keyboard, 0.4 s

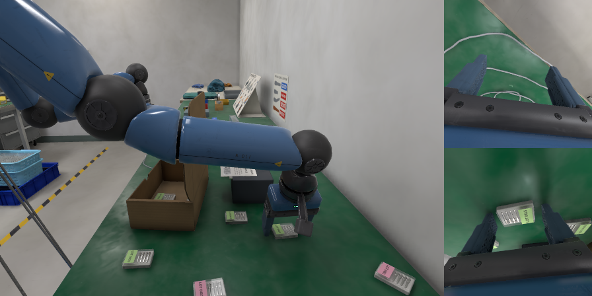R 136 361 473, -3 94 34, -99 0 -10, 72. L -301 274 922, 0 100 0, -55 0 83, 94. Base. Camera 381, 0 34 94, 100 1 0

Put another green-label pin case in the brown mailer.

R> x25
